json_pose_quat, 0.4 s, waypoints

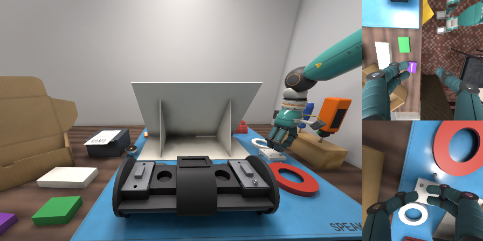R 519 -423 847, -1 1 -100, -22 98 1, 14, tips 0 -16 129, 12 15 131, -12 15 131. L 359 260 985, 0 0 -100, -99 15 0, 53, tips 0 36 146, 12 -35 146, -12 -34 147. Base. Head -9 19. Camera 200 -15 1084, 93 -15 -32, -16 -99 0
{"right": {"position": [0.519, -0.423, 0.847], "rotation": [0.003, 0.108, -0.994, -0.004], "gripper": 0.014, "thumb": [0.000, -0.016, 0.129], "index": [0.012, 0.015, 0.131], "middle": [-0.012, 0.015, 0.131]}, "left": {"position": [0.359, 0.260, 0.985], "rotation": [0.001, 0.650, -0.760, -0.002], "gripper": 0.053, "thumb": [0.000, 0.036, 0.146], "index": [0.012, -0.035, 0.146], "middle": [-0.012, -0.034, 0.147]}, "base": [0.000, 0.000, 0.000], "head": [-0.164, 0.329]}

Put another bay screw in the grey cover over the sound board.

{"right": {"position": [0.518, -0.424, 0.821], "rotation": [0.005, 0.107, -0.994, -0.002], "thumb": [0.000, -0.017, 0.129], "middle": [-0.012, 0.016, 0.130]}, "left": {"thumb": [0.000, 0.035, 0.146], "index": [0.012, -0.034, 0.146]}}
